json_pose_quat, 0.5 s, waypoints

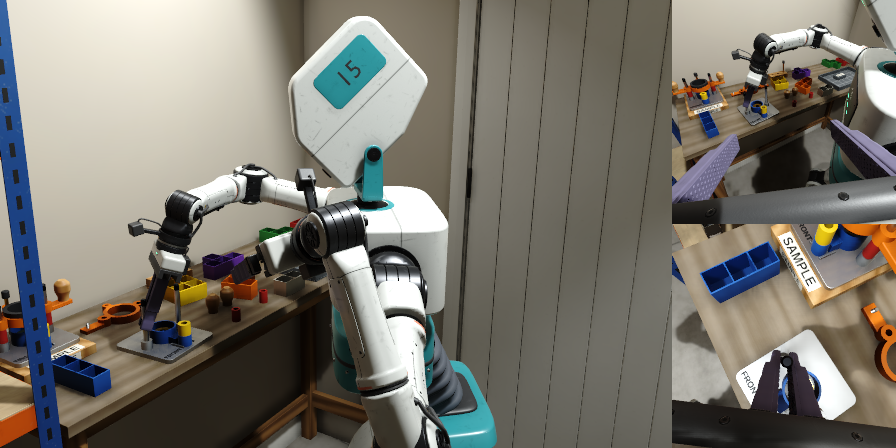R 526 -75 908, 34 12 -93, 34 -94 0, 11. L 237 232 1148, 32 -83 -46, -89 -43 16, 128. Base. Camera 199 1270 1515, -5 -96 -28, -100 5 0
{"right": {"position": [0.526, -0.075, 0.908], "rotation": [0.032, -0.969, -0.168, -0.180], "gripper": 0.011}, "left": {"position": [0.237, 0.232, 1.148], "rotation": [0.334, 0.746, -0.418, 0.398], "gripper": 0.128}, "base": [0.000, 0.000, 0.000]}

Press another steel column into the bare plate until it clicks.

{"right": {"position": [0.526, -0.075, 0.894], "rotation": [0.033, -0.969, -0.167, -0.180], "gripper": 0.000}}
